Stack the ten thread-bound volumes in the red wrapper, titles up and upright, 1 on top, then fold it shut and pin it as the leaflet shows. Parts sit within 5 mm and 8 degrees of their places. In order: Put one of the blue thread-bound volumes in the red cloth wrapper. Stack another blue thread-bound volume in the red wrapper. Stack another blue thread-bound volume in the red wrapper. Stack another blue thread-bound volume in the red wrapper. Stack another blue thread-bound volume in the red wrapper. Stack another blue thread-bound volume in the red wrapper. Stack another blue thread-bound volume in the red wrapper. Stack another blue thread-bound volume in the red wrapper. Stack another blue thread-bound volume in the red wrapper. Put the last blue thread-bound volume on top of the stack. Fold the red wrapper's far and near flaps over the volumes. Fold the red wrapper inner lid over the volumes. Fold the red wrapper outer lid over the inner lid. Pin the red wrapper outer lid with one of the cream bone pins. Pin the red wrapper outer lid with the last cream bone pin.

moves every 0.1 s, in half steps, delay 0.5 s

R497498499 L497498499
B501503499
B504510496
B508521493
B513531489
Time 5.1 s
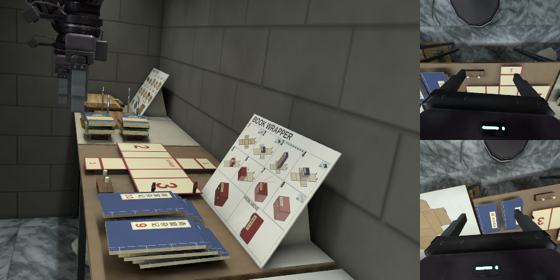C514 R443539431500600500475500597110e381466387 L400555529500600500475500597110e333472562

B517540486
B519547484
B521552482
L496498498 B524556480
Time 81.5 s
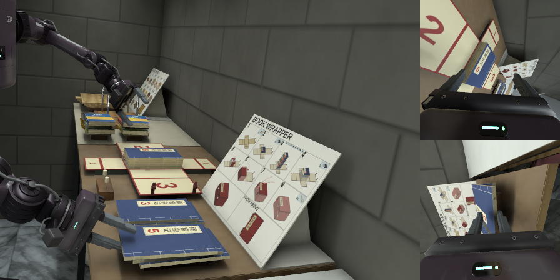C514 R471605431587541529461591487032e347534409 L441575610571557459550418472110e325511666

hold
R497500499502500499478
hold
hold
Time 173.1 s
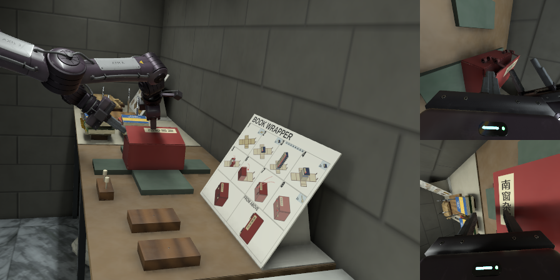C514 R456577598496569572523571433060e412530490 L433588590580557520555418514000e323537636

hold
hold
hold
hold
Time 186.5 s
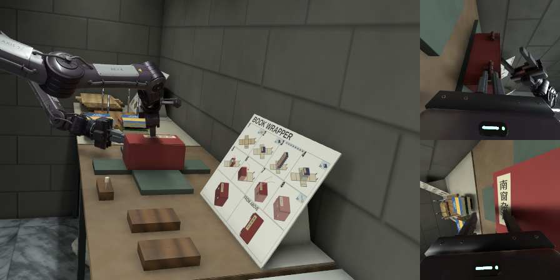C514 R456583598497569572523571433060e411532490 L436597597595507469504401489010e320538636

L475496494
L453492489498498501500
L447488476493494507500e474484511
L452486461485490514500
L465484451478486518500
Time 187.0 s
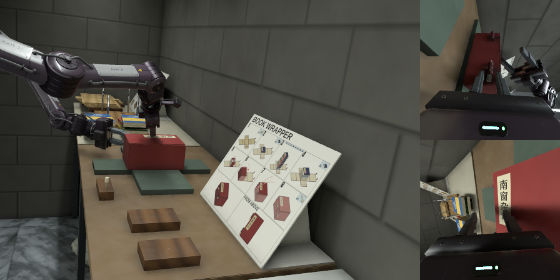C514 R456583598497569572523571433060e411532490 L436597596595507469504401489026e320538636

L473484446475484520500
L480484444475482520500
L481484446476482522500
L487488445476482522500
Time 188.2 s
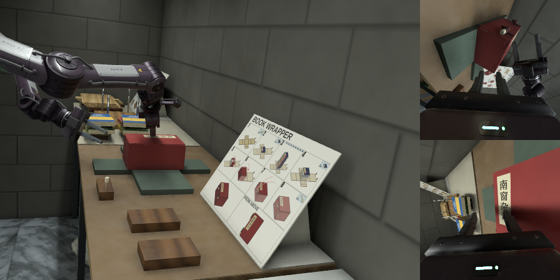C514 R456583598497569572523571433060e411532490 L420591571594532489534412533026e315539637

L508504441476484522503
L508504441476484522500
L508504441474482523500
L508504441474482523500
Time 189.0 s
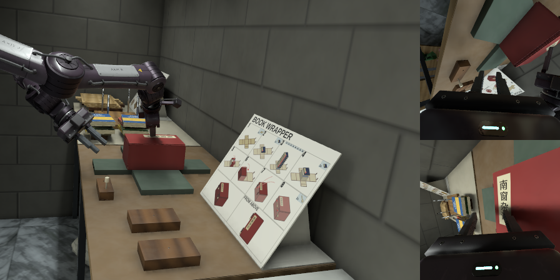C514 R456583598497569572523571433060e411532490 L425593546580559495544447572029e331554623

L508504441476484522500
L512508440478484518500
L516510443481486514500
L518516453489492509500
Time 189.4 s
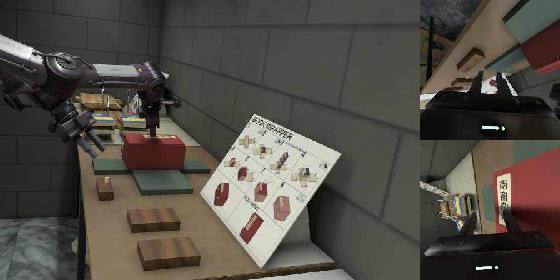C514 R456583598497569572523571433060e411532490 L426594533570571493540470587029e330571604

L518516468495498503500
R496502498 L510510482
hold
hold
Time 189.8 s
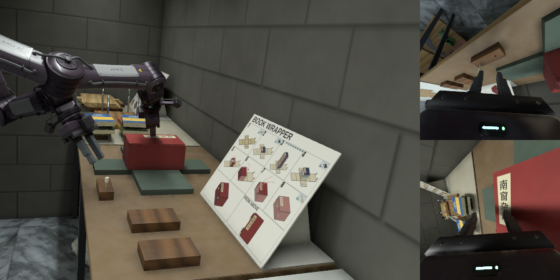C514 R456583598497569572523571434060e411532490 L429596520558580487531493595029e330578580

hold
hold
L500500500
hold
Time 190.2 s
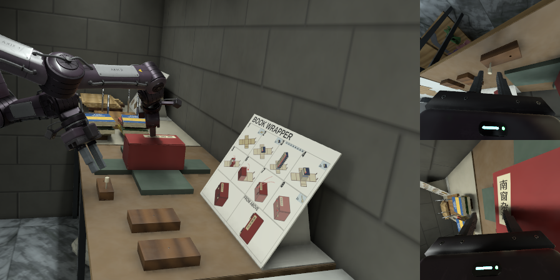C514 R456583598496569572523571434060e411532490 L432599512555582484528500596029e334578574

L503506498500498500500
L512518497
L518524496500500500497
L517524497
L512520497500500500495
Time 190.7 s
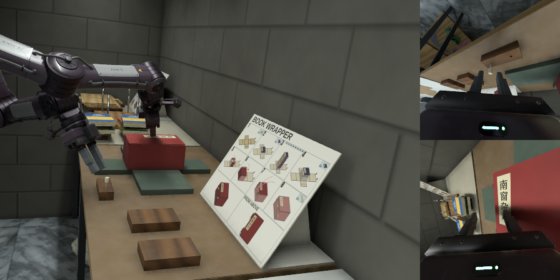C514 R456583598497569572523571434060e411532490 L432599512555582484528500596029e334578574

L508512497
L503506498
hold
hold
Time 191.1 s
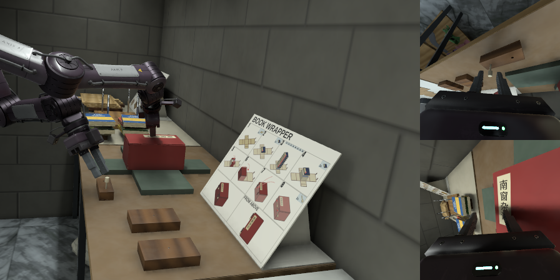C514 R456583598497569572523571434060e411532490 L435603511555582484527500596029e336577574

L497498499500500500476
hold
hold
hold
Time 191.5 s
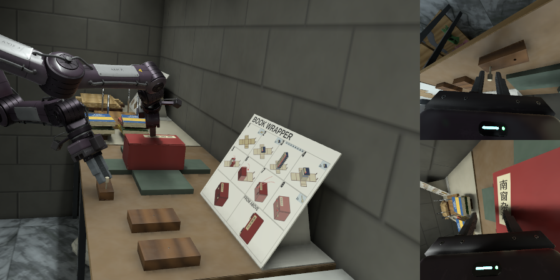C514 R456583598496569572523571434060e411532490 L438606511555582485527500596024e337576574

hold
hold
hold
hold
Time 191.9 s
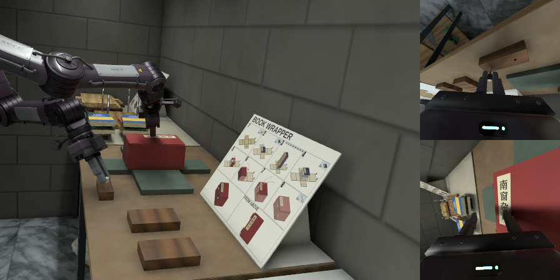C514 R456583598497569572523571434060e411532490 L438606511555582485527500596011e337576574

L498500501
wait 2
L498480501
L498460501
L497446499
L496446505503500498500
L491460524511506491500
L486482546518514484500
L482496558521516480500
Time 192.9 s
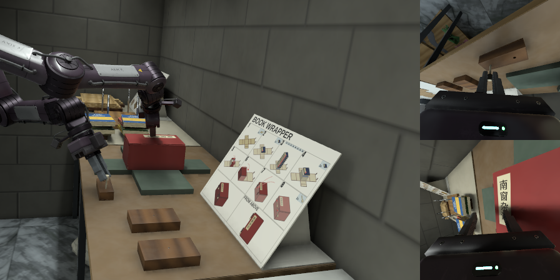C514 R456583598496569572523571434060e411532490 L438603511555582484527500596010e337576573

L479498560522518479500
L480500559524518478500
L482500558524518478500e500454610
L482500558524518478500
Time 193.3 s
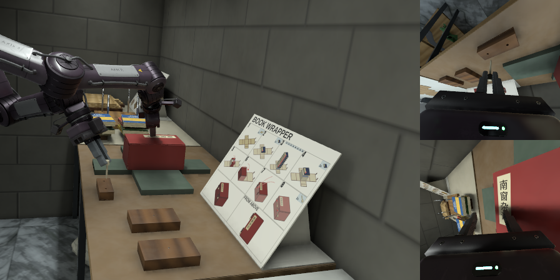C514 R456583598496569572523571434060e411532490 L436594514558580487531493595010e337576574

L481500557523518481500
L478502556523518481500
L478502556524518478500
L481500557524518478500
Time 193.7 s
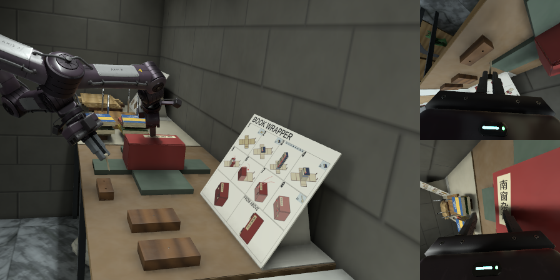C514 R456583598497569572523571433060e411532490 L432594528570571492540471587010e335572595

L481500557524518478500
L478500556524516478500
L478500556524516478500
L480498555524518478500
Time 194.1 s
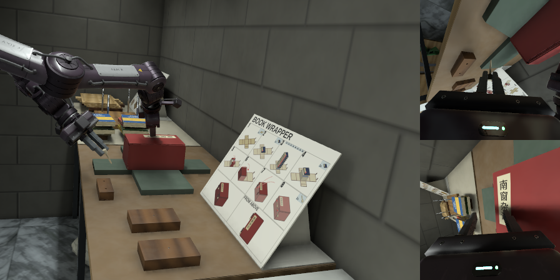C514 R456583598497569572523571433060e411532490 L428594541579560493545449573010e335557618

L480498555524518478500e465470527
L480500555524516478500
L479500553524516478500
L476500553524518478500
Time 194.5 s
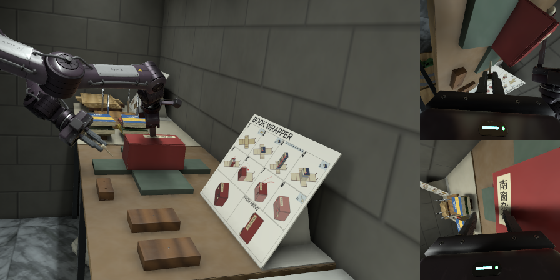C514 R456583598497569572523571433060e411532490 L424594554588548492544429556010e332544630

L476500553524518478500
L479500553524518478500
L479500553524518478500
L478500551525518480500
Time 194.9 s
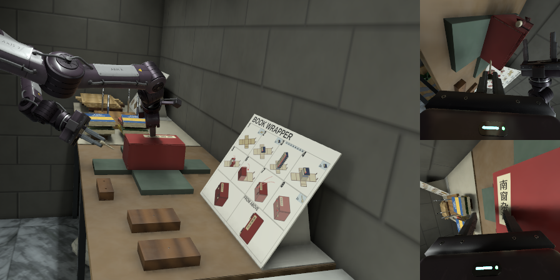C514 R456583598497569572523571433060e411532490 L420594567593534487537414536010e324538636

L478500551525518480500e483482506
L485500552522516479500
L497500549519514481500
L525502543513510487500
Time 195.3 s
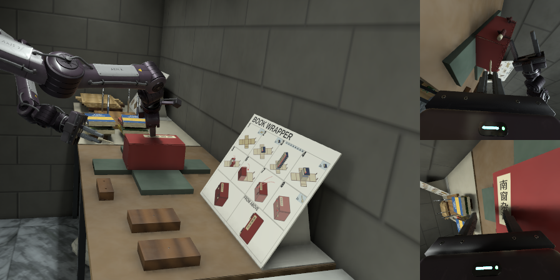C514 R456583598497569572523571433060e411532490 L415594579595521479524404514010e314533640

L555504539509506492500
L579506533505504497500
L595504531e563518487
L599504530e567518482
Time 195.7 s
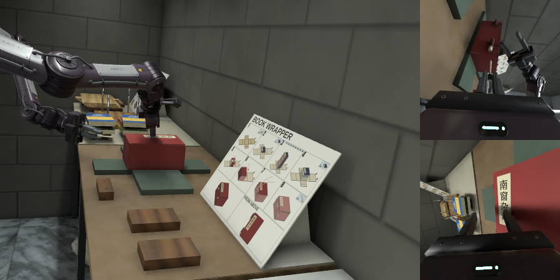C514 R456583598497569572523571433060e411532490 L412595591595510469509401495010e309529641

L592504527e563522477
L576504516
L561502504
L547502496
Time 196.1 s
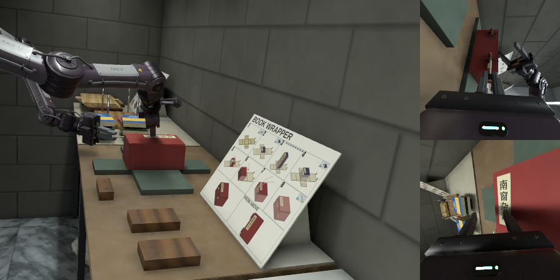C514 R456583598497569572523571433060e411532490 L425596600593507465503401489010e314531640

L537500491
L521500492
L507500496
hold
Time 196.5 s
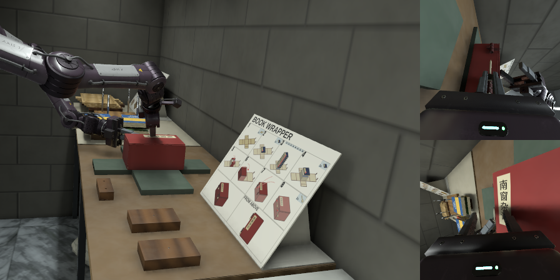C514 R456583598496569572523571433060e411532490 L445597605593507465503401489010e328536636

hold
hold
hold
hold
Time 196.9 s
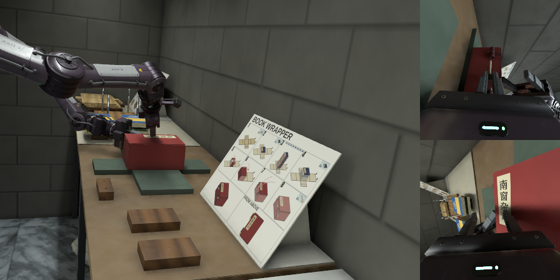C514 R456583598496569572523571433060e411532490 L452598604593507465503401489010e333538632

hold
hold
L500496496
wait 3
L507494500
L514492500
L514494496
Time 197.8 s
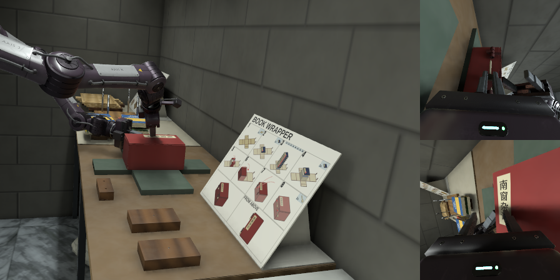C514 R456583598497569572523571433060e411532490 L452597604593507465503401489010e334538632

L512498493
L510498496
L507500500
L506500501
L502498499
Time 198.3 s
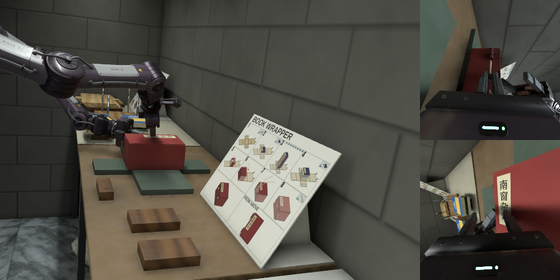C514 R456583598497569572523571433060e411532490 L454597604593507465503401489010e334538632

hold
hold
L508498502
L518498506
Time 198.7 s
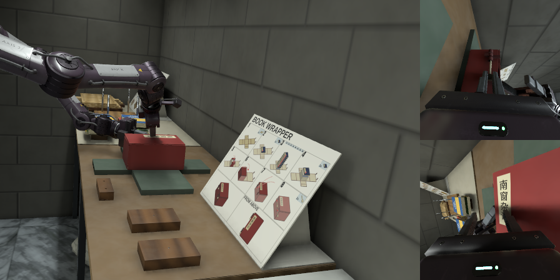C514 R456583598496569572523571433060e411532490 L456597604593507465503401489010e336539631

L520498506
L522498505
L522498505501496502500
L518498503501492502500
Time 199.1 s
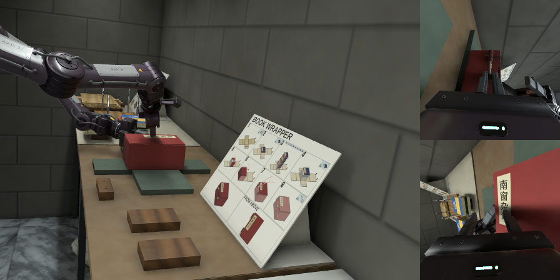C514 R456583598497569572523571433060e411532490 L457597604593507465503401489010e336539630

L515496502
L513498502500496500500
hold
hold
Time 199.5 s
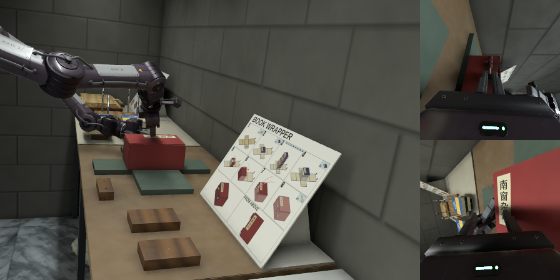C514 R456583598496569572523571433060e411532490 L462597606594507465503401489010e339541628

hold
L499498498502500499516
hold
hold
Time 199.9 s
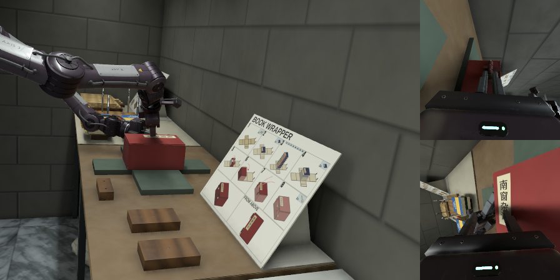C514 R456583598496569572523571433060e411532490 L466597607595508469504401489010e341541626

hold
hold
hold
L486496500
L460494504e481486519
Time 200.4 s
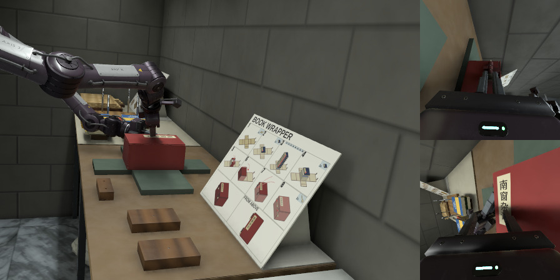C514 R456583598497569572523571433060e411532490 L466597607595508469504401488010e342542626

L434484504500500500506
L414468495
R499492491500500500504 L404458489500500500511
R501474483 L400454487
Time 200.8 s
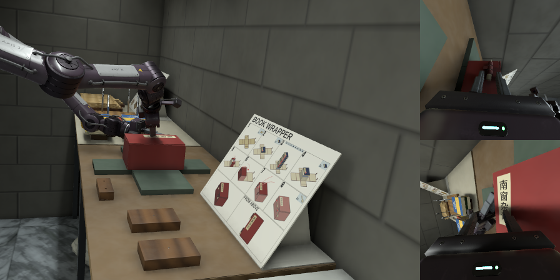C514 R456583598497569572523571433060e411532490 L466597607595508469504401488026e342542626

R504454469500500500512 L401452484499502498506
R506438456 L403450485e425456523
R501434445500500500513 L415460485502502499503
R493438436 L436468488
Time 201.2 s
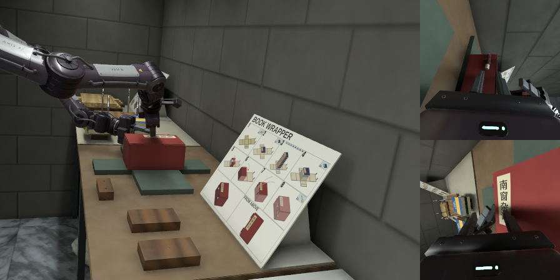C514 R456583598496569572523571433060e411532490 L452594607595508470505401488026e332535634

R488444432500500500511 L461480491
R487448433 L485492495
R490458443501500502505
R492470458
